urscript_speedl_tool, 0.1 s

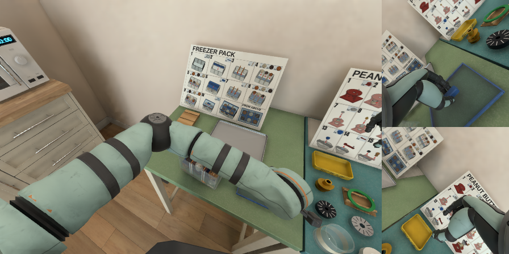R 472 308 249, 0 100 0, 35 0 94, 26, tips 12 13 105, 13 65 105, 5 37 62. L 225 472 184, 0 100 0, -47 0 -89, 9, tips 13 -28 104, 20 -50 105, 5 -50 105. Base. Camera 500, -2 72 69, 100 3 0

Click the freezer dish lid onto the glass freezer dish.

speedl(in_tool([0.000, 0.000, 0.000, 0.00, 0.00, 0.00]), a=5) # right
rq_move(173) # right
set_thumb([0.000, 0.000, 0.000]) # right
set_index([0.000, 0.000, 0.000]) # right
set_middle([0.000, 0.000, 0.000]) # right
speedl(in_tool([-0.022, -0.001, -0.131, 0.00, 0.00, 0.09]), a=5) # left
rq_move(255) # left
set_thumb([0.000, 0.000, 0.000]) # left
set_index([0.000, 0.000, 0.000]) # left
set_middle([0.000, 0.000, 0.000]) # left
set_base([0.000, 0.000, 0.00])
